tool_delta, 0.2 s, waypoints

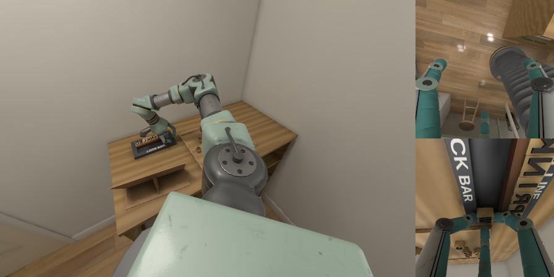R -210 527 571, 29 93 22, -1 -22 98, 27, tips 0 -23 147, 22 13 147, -15 9 145. L -426 327 -130, 0 100 0, 27 0 96, 142, tips 0 82 147, 71 -41 147, -71 -41 147. Base. Head -74 43. Camera 1416, 0 68 73, 100 0 0

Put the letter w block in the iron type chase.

R500500501500500500485t500503499i496495498m500500500 L500500500 B500500500
